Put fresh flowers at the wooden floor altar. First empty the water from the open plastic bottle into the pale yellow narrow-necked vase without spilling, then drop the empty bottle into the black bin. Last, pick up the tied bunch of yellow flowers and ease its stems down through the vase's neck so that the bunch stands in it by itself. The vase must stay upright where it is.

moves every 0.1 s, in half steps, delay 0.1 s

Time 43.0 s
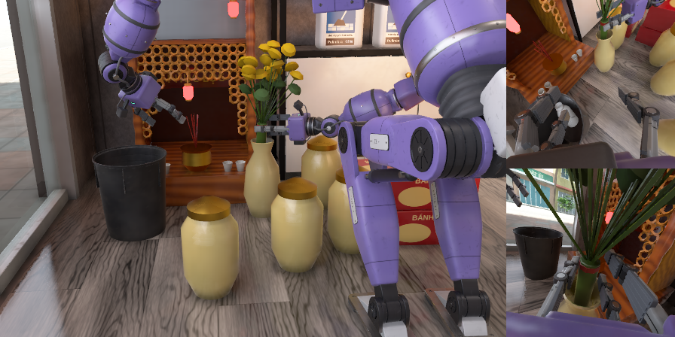C519 R506604665408510538539501592044e629555610 L433582613545568558579500439104e456475556

hold
R501500502
hold
R497500499499500498513
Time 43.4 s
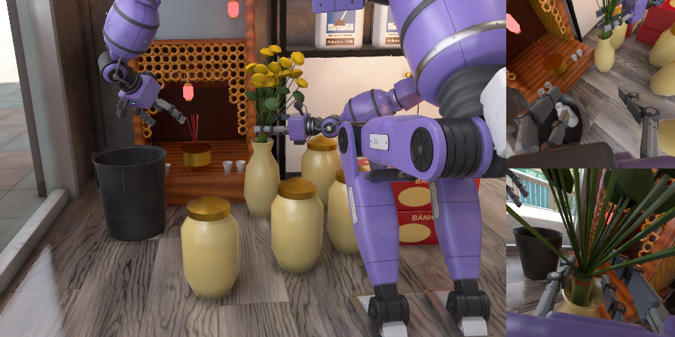C519 R506604665408509538539501592057e629555610 L433582613545568558579500439104e456475556

R499500498
hold
hold
R500500500500500500514
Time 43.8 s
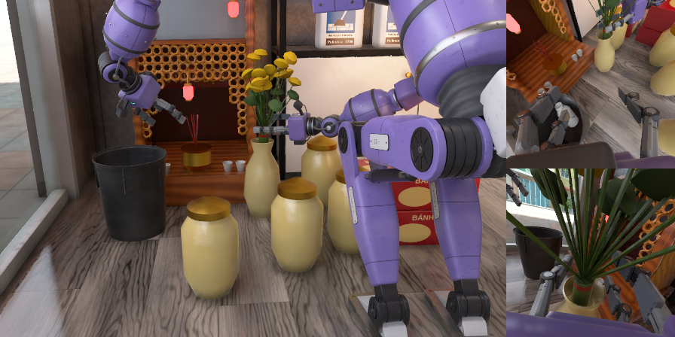C519 R506604665408510539539501592070e629555610 L433582613545568558579500439104e456475556

hold
hold
hold
R500500500500500500514
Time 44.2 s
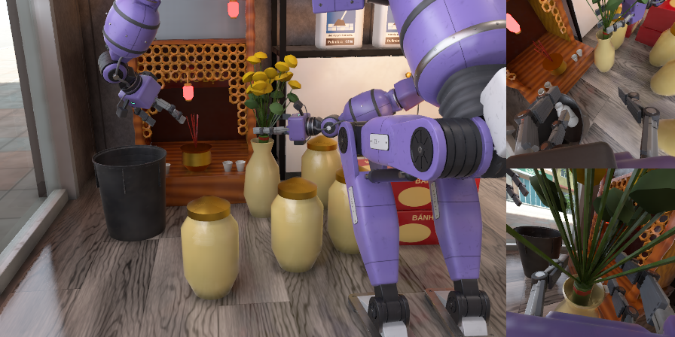C519 R506604665408510539539501592084e629555610 L433582613545568558579500439104e456475556

hold
hold
hold
R500498500502500499514
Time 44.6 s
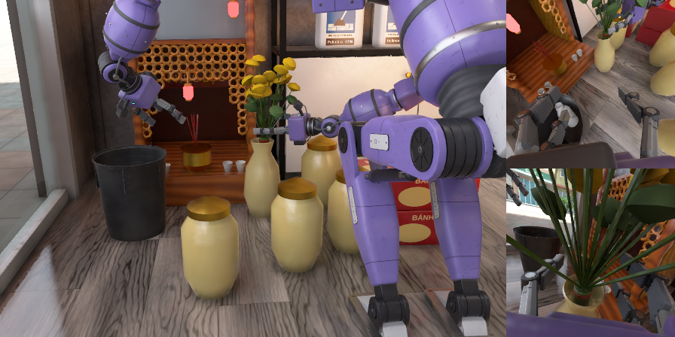C519 R506604665408510539539501592098e629555610 L433582613545568558579500439104e456475556

Re499506494
hold
R500502500
R500502500498500501515
